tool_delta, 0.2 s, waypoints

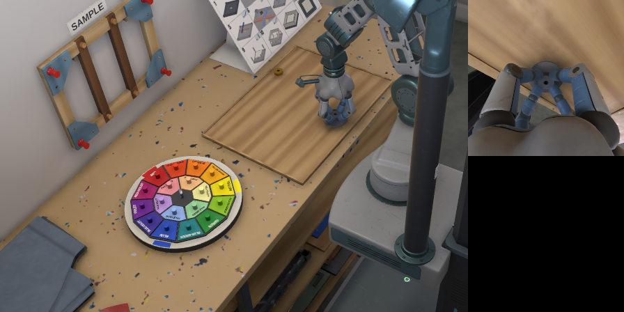R 124 1353 1437, 0 100 0, 68 0 73, 23, tips 0 -21 156, 21 0 156, 0 21 156, -21 0 156. Base. Camera 1388, -9 72 69, 99 13 0

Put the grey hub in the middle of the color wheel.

R501495488500500500485t500523487i466500477m500465477r534500477 B500500500
